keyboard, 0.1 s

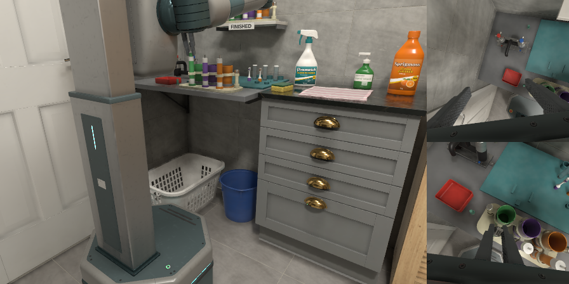R -110 50 1394, 11 91 40, 96 0 -27, 17. L -229 -242 1575, -21 95 24, 95 25 -16, 128. Base. Camera 1093, 0 35 94, 100 1 0

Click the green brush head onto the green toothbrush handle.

R> f1 x17
